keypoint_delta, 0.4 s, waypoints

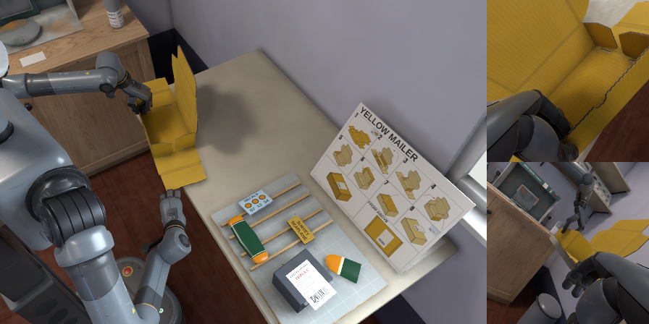R -241 1207 688, -9 85 53, -16 -53 83, 51, tips 17 13 124, 27 81 125, 6 80 124, -16 84 121. L -374 1117 1041, -22 97 -3, -95 -22 -20, 0, tips 17 -38 122, 24 -53 122, 6 -51 122, -13 -48 119. Base. Camera 2019, 0 81 59, 100 0 0

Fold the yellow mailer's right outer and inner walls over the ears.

R496455531502506491499498504t500497500i500502500m500508500r500499500 L500510501499500499499500499t504471486i499513494m500505498r500502499 B500500500
